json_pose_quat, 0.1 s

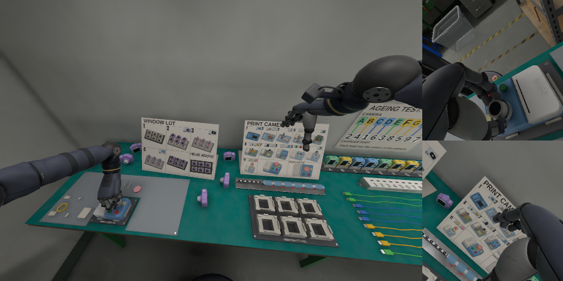R 451 -307 387, 0 0 -100, 100 0 0, 96, tips 15 -12 123, 21 106 124, 4 106 125, -13 107 122, -28 104 102. L 471 366 71, 0 0 -100, 100 -9 0, 25, tips 16 -27 124, 24 -67 126, 5 -67 125, -10 -43 56, -22 -42 50. Base. Camera 135 -9 658, 76 -8 -65, -11 -99 0
{"right": {"position": [0.451, -0.307, 0.387], "rotation": [0.000, -0.707, -0.707, 0.000], "gripper": 0.096, "thumb": [0.015, -0.012, 0.123], "index": [0.021, 0.106, 0.124], "middle": [0.004, 0.106, 0.125], "ring": [-0.013, 0.107, 0.122], "little": [-0.028, 0.104, 0.102]}, "left": {"position": [0.471, 0.366, 0.071], "rotation": [0.001, 0.739, 0.674, -0.002], "gripper": 0.025, "thumb": [0.016, -0.027, 0.124], "index": [0.024, -0.067, 0.126], "middle": [0.005, -0.067, 0.125], "ring": [-0.010, -0.043, 0.056], "little": [-0.022, -0.042, 0.050]}, "base": [0.000, 0.000, 0.000]}

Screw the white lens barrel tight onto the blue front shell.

{"left": {"position": [0.470, 0.366, 0.074], "rotation": [0.001, 0.664, 0.748, -0.002], "gripper": 0.037, "thumb": [0.016, -0.020, 0.124], "index": [0.024, -0.074, 0.126], "middle": [0.006, -0.074, 0.125], "ring": [-0.010, -0.041, 0.059], "little": [-0.021, -0.040, 0.053]}}
